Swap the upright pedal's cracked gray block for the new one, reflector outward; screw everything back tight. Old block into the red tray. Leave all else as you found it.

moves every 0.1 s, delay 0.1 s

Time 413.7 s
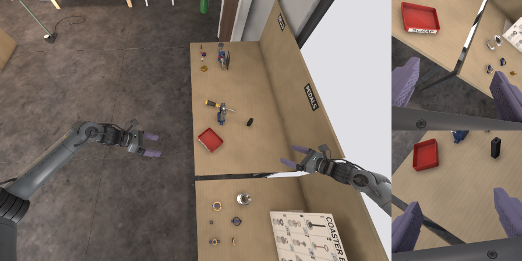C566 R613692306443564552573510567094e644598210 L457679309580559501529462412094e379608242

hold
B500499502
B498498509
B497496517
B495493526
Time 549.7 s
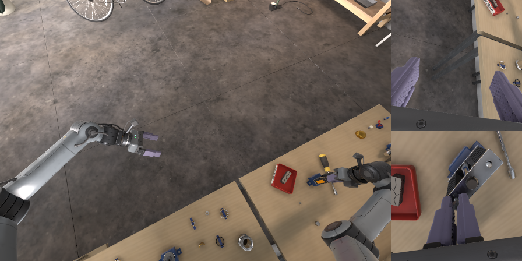C566 R667704274500600500597499476009e610636222 L457679308580559500528462412094e379608242

R500505500
R500505500
R500504500
R500503500
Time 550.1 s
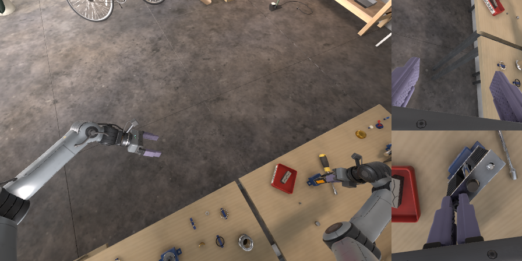C566 R667707274500600499597500476009e610636221 L457679308580559500528462412094e379608242

R500502500
hold
hold
R500502500501522500500
R500502500501545500500e481512505
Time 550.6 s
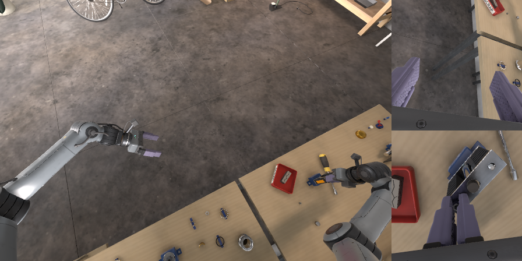C566 R667707274500600500596500471009e610636221 L457679308580559500528462412094e379608242

R500502500500554500500
R500502500500554500500
R500502500500554500500
R500502500500554500500
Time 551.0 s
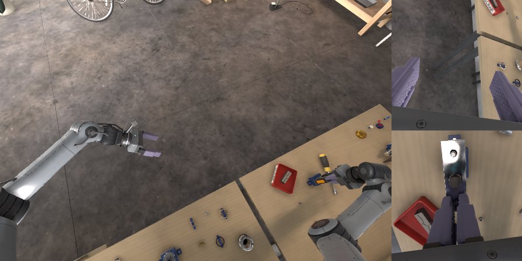C566 R668707274500600500537500407009e600641223 L457678308580559500528462412094e379608242

R500502500501554500500
R500502500501555500500
R500502500500555500500
R500502500500554500500
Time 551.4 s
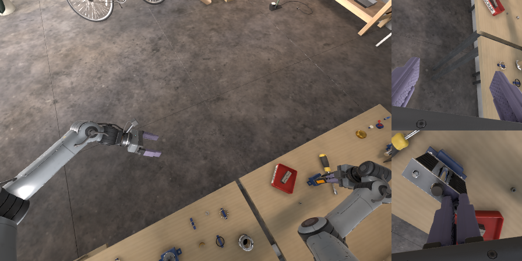C566 R668707274500600500466500406009e596643223 L457678308580559500528462412094e379608242

R500502500500554500500
R500502500500554500500
R500502500500554500500
R500502500501554500500
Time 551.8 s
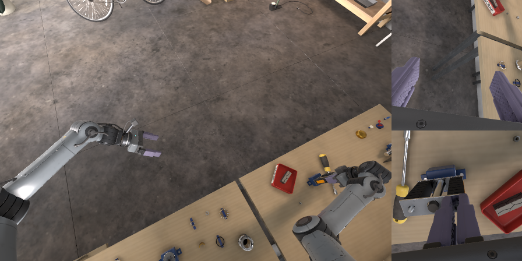C566 R667707274500600499408500460009e593644224 L457678308580559500528462412094e379608242

R500502500501554500500
R500502500500554500500
R500502500500554500500
R501502500500555500500e501496511
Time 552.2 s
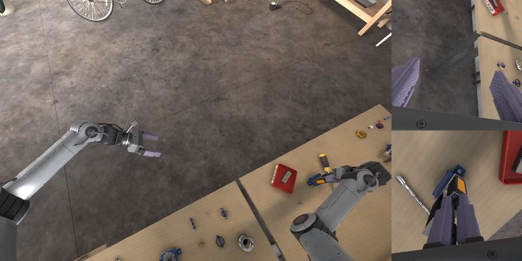C566 R667707274500600500413500549009e591644226 L457678308580559500528462412094e379608242

R501502500500555500500
R501502500500554500500
R501502500500554500500
R501502500500554499500
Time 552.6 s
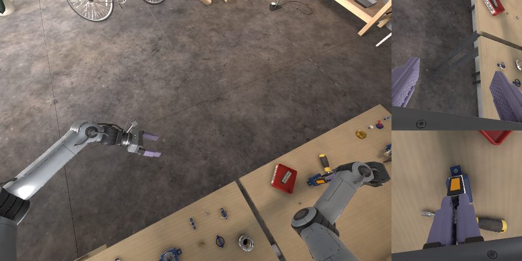C566 R667707274499600500467500595009e592643230 L457679308580559500528462412094e379608242

R501502500500554499500
R501502500500554500500
R501502500500554500500e504488525
R501502500500554499500
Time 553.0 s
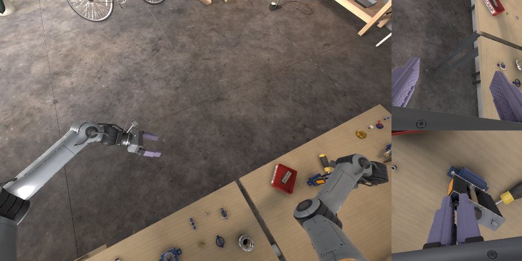C566 R667707274500600500547500588009e594640237 L457679308580559500528462412094e379608242

R501502500500554499500
R501502499500555499500
R500501499500555499500
R500501499500554500500
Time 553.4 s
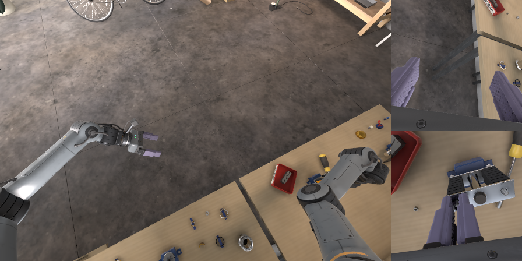C566 R667707274500600500597500525009e595634248 L457679308580559500528462412094e379608242

R500501499500554500500
R500501499500553499500
R500501499500553499500
R500501499500553500500
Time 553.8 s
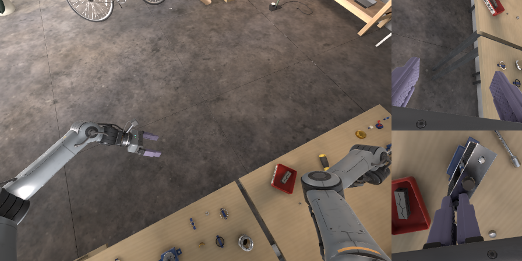C566 R667707274500600500584500446009e596627257 L457679308580559500528462412094e379608242

R500501499500553500500e502490510
R500501499500553500500
R500501500500553500500
R499501500500550500510
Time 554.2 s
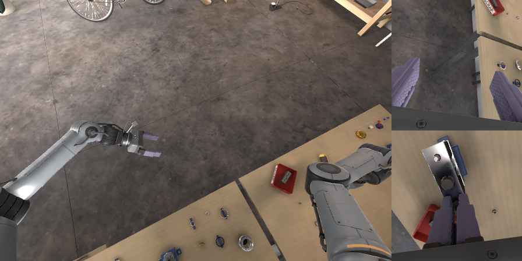C566 R668707274500600500518500402009e596622262 L457679308580559500528462412094e379608242

R499501500500531500507
hold
hold
hold
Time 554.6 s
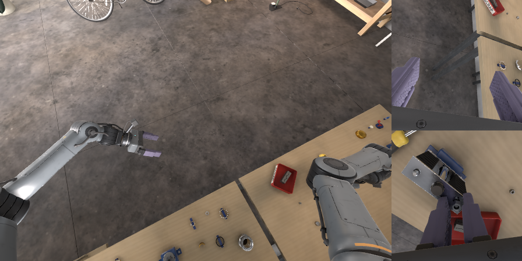C566 R667708274500600500480500402018e597618265 L457679308580559500528462412094e379608242

hold
hold
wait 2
R501500500500477500500
R500500500500454500500
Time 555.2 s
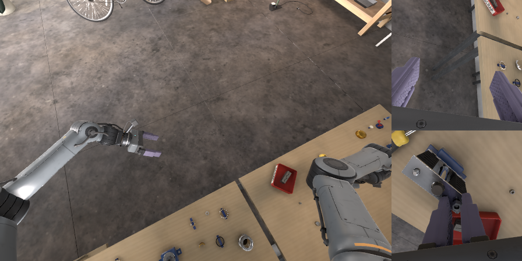C566 R667707274500600500485500401016e597618265 L457679308580559500528462412094e379608242

R499500500500446500500e496515488
R500500500500446500500
R500500499500446500500
R501500500501446500500
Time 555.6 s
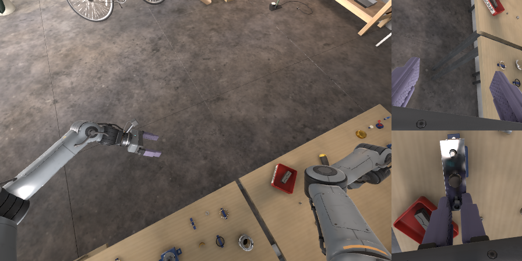C566 R667707274500600499562499422016e596624260 L457678308580559500528462412094e379608242

R500500500501446500500
R500500500500446500500e499514482
R500500500500446500500
R500501499500445500500
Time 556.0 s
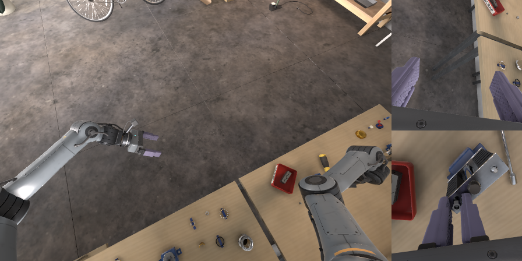C566 R667707274500600500600500494016e595630254 L457678308580559500528462412094e379608242

R500500500500445500500
R500500500500446500500
R501500500500446500500
R500500500500446501500
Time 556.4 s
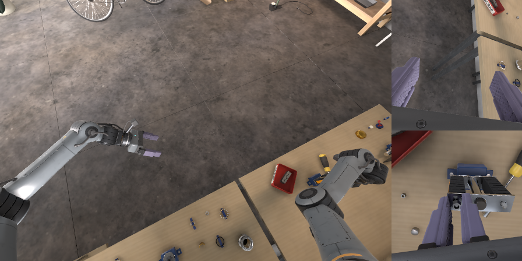C566 R667707274501600500571500571016e595636245 L457679308580559500528462412094e379608242

R500500500500446501500
R500500500501447500500
R500500500501447500500
R500500500500446500500
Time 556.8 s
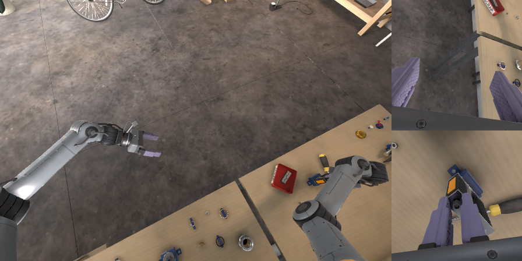C566 R667707274500600500495500600016e593641235 L457679308580559500528462412094e379608242

R501500500500446500500
R500500500501446500500
R500500500501446500500
R500500501500447500500
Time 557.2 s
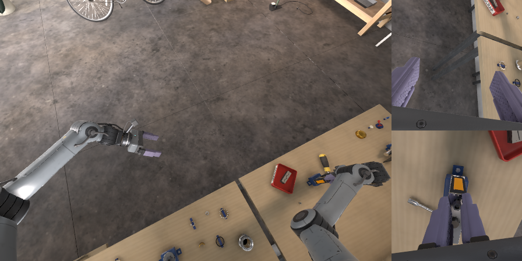C566 R667707274500600500422500563016e592643229 L457679308580559500528462412094e379608242

R501499500500447500500
R500499500500446500500
R500500500500446500500
R500500500501446500500
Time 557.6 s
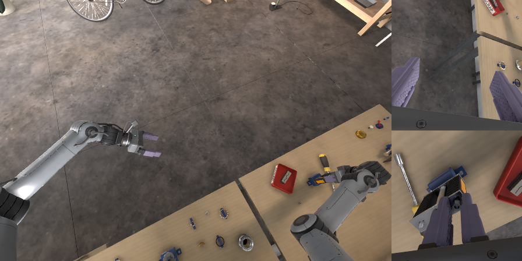C566 R667707274500600499401500485016e591644225 L457679308580559500528462412094e379608242

R501500500501446500500
R500500501500446500500
R500500501500446500500
R500500500500446500500
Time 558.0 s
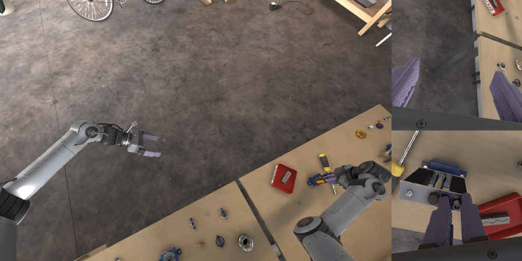C566 R667707274501600500445500416016e593644224 L457679308580559500528462412094e379608242

R500500500500446500500
R500499500500446500500
R500500500500446501500e511495500
R500500500500447501500
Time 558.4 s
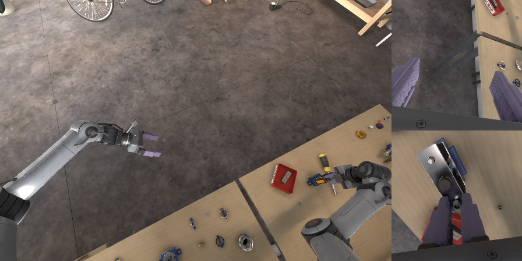C566 R668707274501600500526500403016e598642223 L457679308580559500528462412094e379608242

R499500501500446500500
R500500500500446500500
R500500499500446500500
R500499500500446500500e522488494
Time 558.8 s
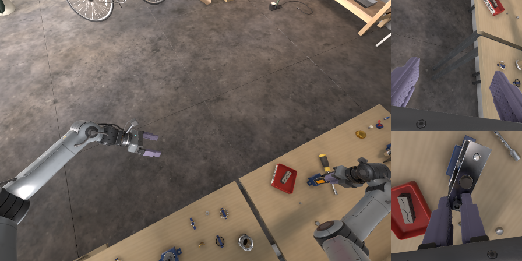C566 R667707274501600500589499455016e605639222 L457679308580559500528462412094e379608242

R500499501500447501500
R500500501500450501500e531478490
R501500499500469501500
hold
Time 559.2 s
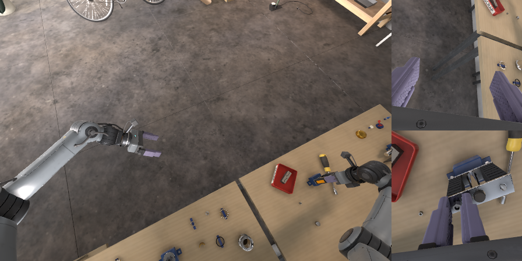C566 R668707274501600499596499529016e617631218 L457678308580559500528462412094e379608242

hold
R499500501501500500484
hold
hold
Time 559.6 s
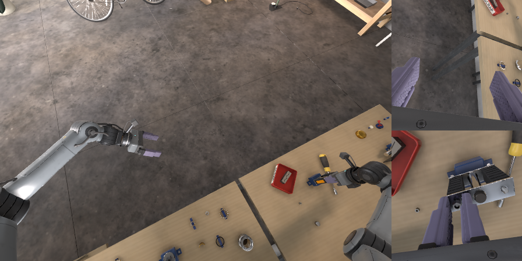C566 R667707274500600500595500533016e619630217 L457679308580559500528462412094e379608242

R500500501500501500500
hold
hold
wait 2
R500500500500523500500e501499500
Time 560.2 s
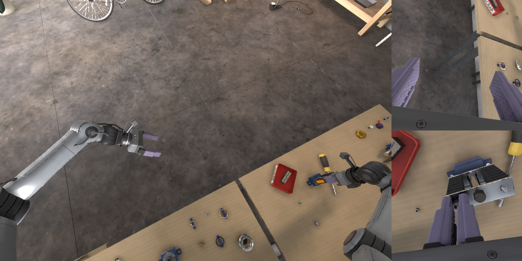C566 R667707274500600500595500532009e618630217 L457679308580559500528462412094e379608242

R500500501500546500500
R500500501500554500500e483513507
R500500501500555500500
R500500501500554500500e477515509
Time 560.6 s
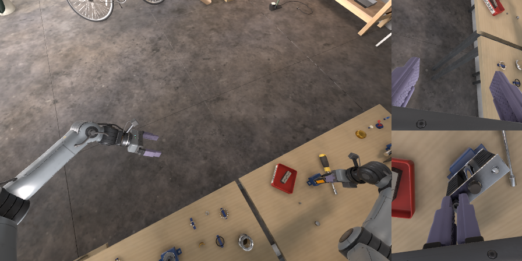C566 R667707274500600500597500477009e615633218 L457679308580559500528462412094e379608242

R500500501500554500500
R500500501500555500500
R500500501501555500500
R500500500501554500500
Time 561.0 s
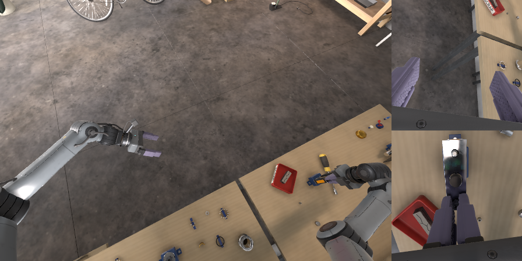C566 R667707274500600499548499412009e606638222 L457679308580559500528462412094e379608242

R500500500500554500500
R500500500500555500500
R500500500501555500500
R500500500501554500500
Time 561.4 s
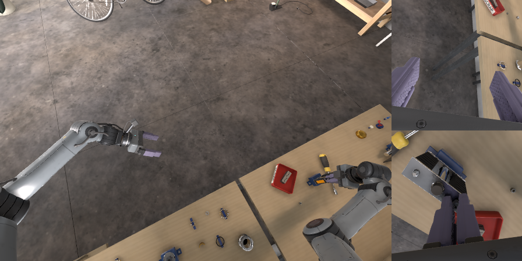C566 R667707274501600500467500406009e598642223 L457679308580559500528462412094e379608242

R500500500500554501500
R500500500500555501500
R500500500500555500500
R500500500500554500500
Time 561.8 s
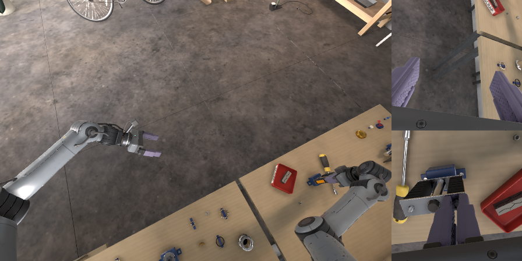C566 R667707274500600500408500462009e593644224 L457679308580559500528462412094e379608242

R500500500500554500500
R500500500500554500500
R500500500500554500500
R500500500500554500500
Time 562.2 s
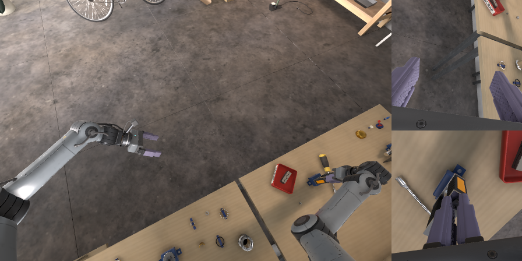C566 R667707274500600500410500543009e591644225 L457679308580559500528462412094e379608242

R500500500500554500500
R500500500500554500500
R500500500500554500500
R500500500500554500500
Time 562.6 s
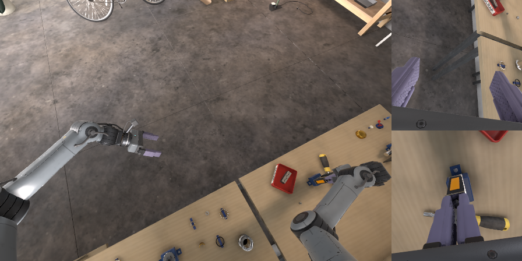C566 R667707274500600500472500596009e591644228 L457679308580559500528462412094e379608242

R500500500501554500500
R500500500501554500500
R500500500500554500500e505491519
R500500500500554500500
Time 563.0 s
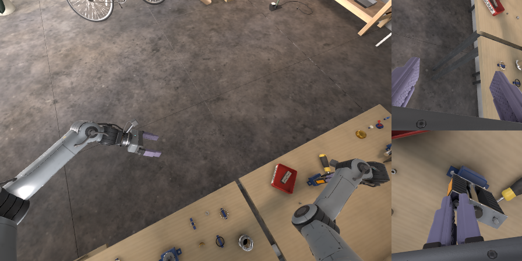C566 R667707274500600500553500585009e593642233 L457679308580559500528462412094e379608242

R500500500500554500500
R500500500501554500500
R500500500501554500500
R500500500500554500500
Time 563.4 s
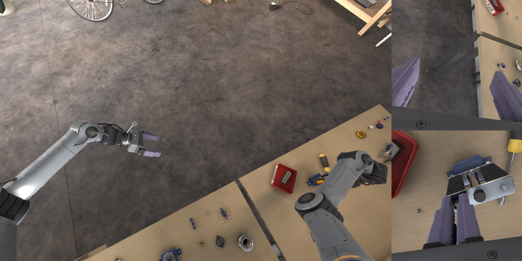C566 R667707274500600500598500518009e595637243 L457679308580559500528462412094e379608242

R500500500500554500500
R500500500500553500500
R500500500500553500500e501488516
R500500500500554500500
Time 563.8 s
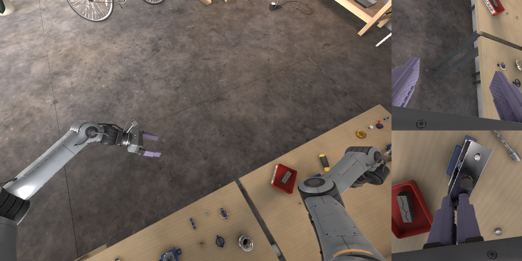C566 R667707274500600500579500439009e595630253 L457679308580559500528462412094e379608242

R500500500500554500500
R500500500500554500500
R500500500500550500510
R500500500500531500507
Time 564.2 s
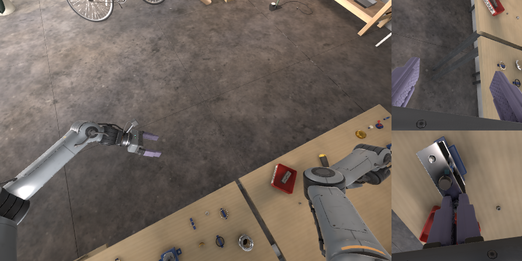C566 R667707274500600500508500400009e596624260 L457679308580559500528462412094e379608242

hold
R500500500500501500500
R501499500500500500500
hold
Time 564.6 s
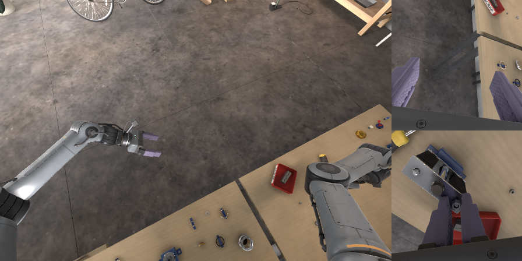C566 R667707274500600500480500402016e596622262 L457679308580559500528462412094e379608242

R500500500
hold
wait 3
R500500500500477500500
R500500500500453500500
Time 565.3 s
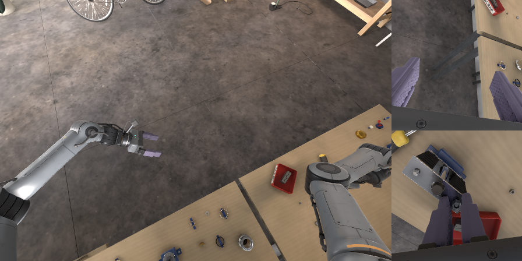C566 R667707274500600500480500402016e596622262 L457679308580559500528462412094e379608242

R500500500500446500500
R500500500500446500500
R500500500500446500500e498514484
R500500499500446500500
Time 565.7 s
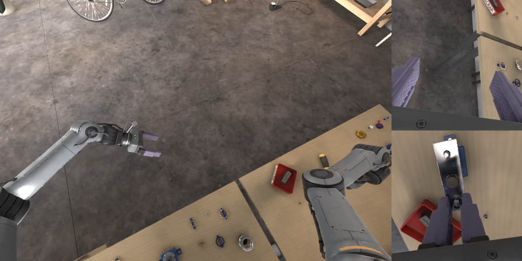C566 R667707274500600500554500416016e596627258 L457679308580559500528462412094e379608242

R500501499500446500500
R500500501501446500500
R500500500500446501500e499515477
R500500500500446500500
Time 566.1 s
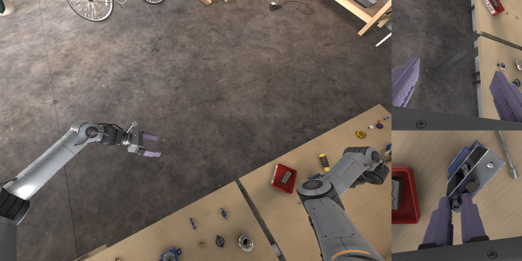C566 R667707274501600500599499484016e595633250 L457679308580559500528462412094e379608242

R500501499500446500500
R500500500500446500500
R500500500501446501500
R500500500501446501500
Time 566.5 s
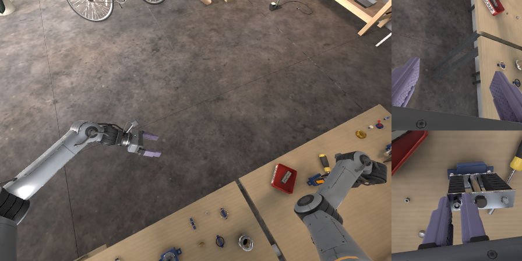C566 R667707274501600499578500563016e594639239 L457679308580559500528462412094e379608242

R501500500500446500500
R501500500500446499500
R500500500501447500500
R500500500501447500500
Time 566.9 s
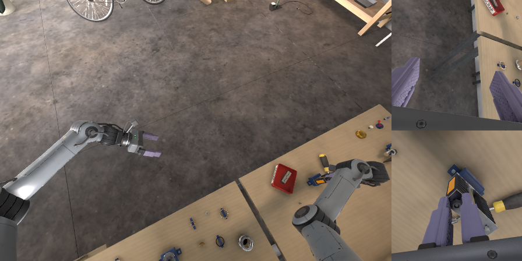C566 R667707274500600499505501600016e592642231 L457679308580559500528462412094e379608242

R500500500500446500500
R500500500500446500500
R501500500500446500500
R500500501500446500500
